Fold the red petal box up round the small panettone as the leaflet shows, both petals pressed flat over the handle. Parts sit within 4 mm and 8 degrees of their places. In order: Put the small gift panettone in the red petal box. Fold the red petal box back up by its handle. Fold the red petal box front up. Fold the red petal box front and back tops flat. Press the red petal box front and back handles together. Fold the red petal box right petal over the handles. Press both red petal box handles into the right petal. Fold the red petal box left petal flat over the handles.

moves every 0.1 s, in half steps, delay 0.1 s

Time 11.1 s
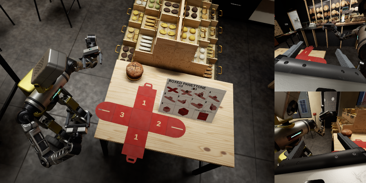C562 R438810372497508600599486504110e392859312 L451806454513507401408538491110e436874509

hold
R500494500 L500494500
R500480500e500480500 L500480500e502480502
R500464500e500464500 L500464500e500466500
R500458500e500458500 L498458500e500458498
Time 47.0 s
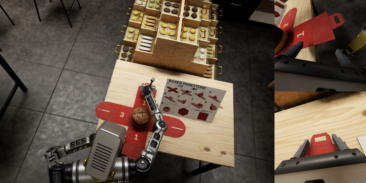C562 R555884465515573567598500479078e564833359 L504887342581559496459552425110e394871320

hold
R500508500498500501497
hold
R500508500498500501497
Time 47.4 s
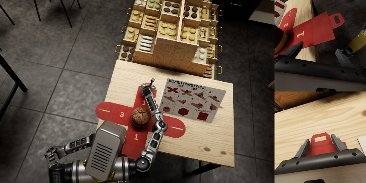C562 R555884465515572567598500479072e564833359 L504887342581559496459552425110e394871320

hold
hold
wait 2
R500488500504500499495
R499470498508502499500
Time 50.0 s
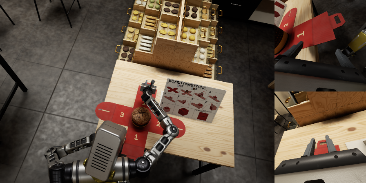C562 R554859459518554582598500479035e580828351 L504887342581559496459552425110e394871320

R504556531474500506500
R503542523480500504495
R502524510488500503500
R501508504496500501495
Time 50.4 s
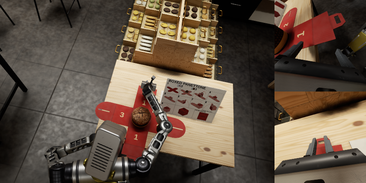C562 R555870465516568571598500479025e570828358 L504887342581559496459552425110e394871320

hold
R500498500500502500495
hold
R500500500500500500495
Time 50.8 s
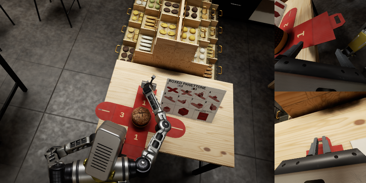C562 R555871466516570570598500478015e568828359 L504887342581559496459552425110e394871320

hold
R502500499500500500497
hold
R500500500500500500540
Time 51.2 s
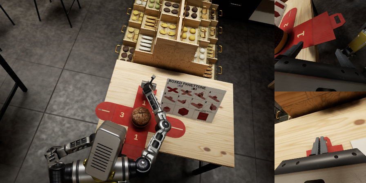C562 R555871466516570570598500478004e568828359 L504887342581559496459552425110e394871320

R500500500500500500540
R500500500500500500540
R500500500502500499540
hold
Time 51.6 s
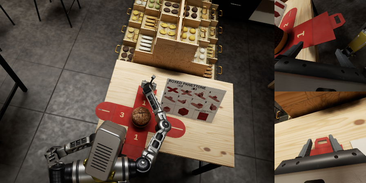C562 R555871465516570570598500478058e568828358 L504887342581559496459552425110e394871320

R500500500500500500500
hold
R499510503
R501526504
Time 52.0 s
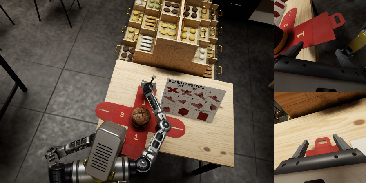C562 R555871466516569570598500478084e569828358 L504887342581559496459552425110e394871320

R502538506
R502544506
R500542504
R501538504
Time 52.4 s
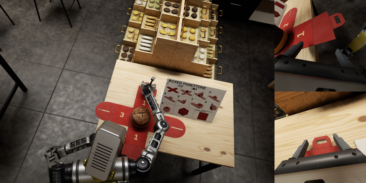C562 R555879467516569570598500478084e566831359 L504887342581559496459552425110e394871320

R501526502
R501510502
hold
R500500500
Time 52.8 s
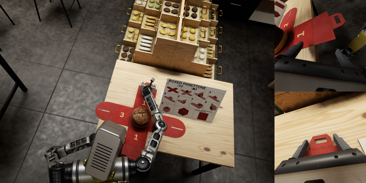C562 R556884467516569570598500478084e564833359 L504887342581559496459552425110e394871320

R500500500500500500485
R500500500
hold
hold
R500496500
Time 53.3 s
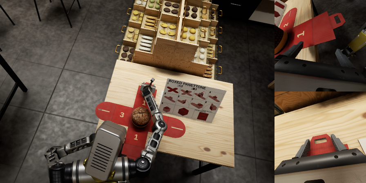C562 R555884467516569570598500478070e563833360 L504887342581559496459552425110e394871320

R499478498
R498456494 L504500499
R497436488 L517500495
R495426483 L533498491
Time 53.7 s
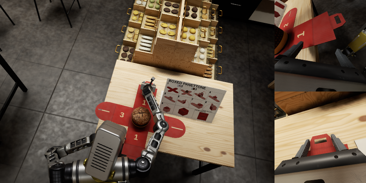C562 R555877466516569570598500478071e566831359 L505887342581559496459552425110e394871320

R495422476496500501500 L541498490
R494426470 L543496489
R492428464496500500500 L541486490
R491432461494500500500 L535470490497500497500
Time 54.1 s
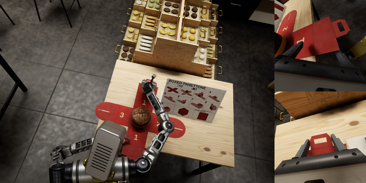C562 R554859459516571568598500478071e574824356 L515886339581559496459552425110e404874322

R489436455494500502500 L520444496493502494500
R488440449494500502500e529472482 L507422506490504491500
R488444442492500501500e529472480 L500414517486502491500
R486450439492500501500e525478481 L500416526482496492500
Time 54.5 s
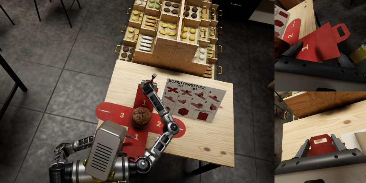C562 R551847450515574566598500478071e579819353 L518873340584554491460549423110e407872326

R486456437491500504500e523480482 L498420538480490493500
R486462432490500502500 L499426546480488493500
R484468427490500502500 L498432555480486493500
R483474425488500503500 L500434560481484495500
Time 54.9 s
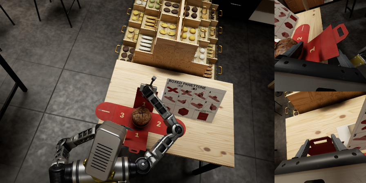C562 R548837435514578561598500478071e584815349 L517856348587548489468539413110e410867333

R482482423488500503500 L501440566483482496500
R482488423488500503500 L503446572485480495500
R481494421486500503500 L504452576487482494500e522478523
R482500423488500503500 L505458578489486494500e527476524
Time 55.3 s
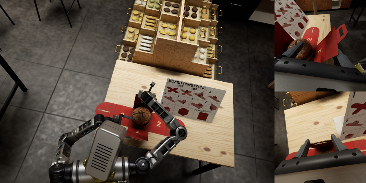C562 R544833418512583554598500478071e588812345 L518843363590544496482528406110e414861340

R486506437493500503500 L506466579489488494500
R488508455494500502500 L509472582491490493500
R493506477 L511478586493490494500
R497504493 L511484582495490493500
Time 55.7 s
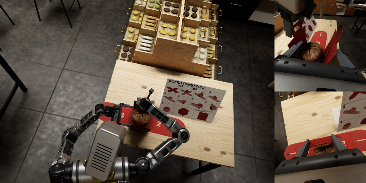C562 R542834405512586549597500478071e591812341 L520835384592539500492520402110e421853347

R496504491 L511492565
R496506484 L510498548
L506500526
R499502496
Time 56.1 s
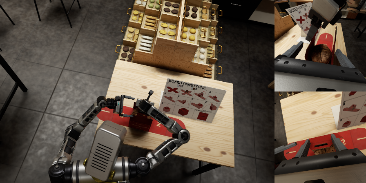C562 R541834403511586549597500478070e592812341 L522834394593537502494519402110e425849349

hold
hold
hold
L502504499494506500500
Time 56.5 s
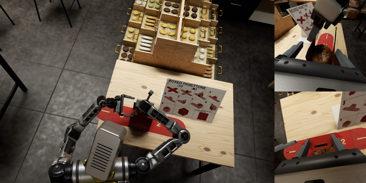C562 R541834403511586549597500478070e592812340 L522834394593537502495519402110e425849349

L504506500486510501500
L508508499482514503500
L510510498482516503500
L508508499484514502500
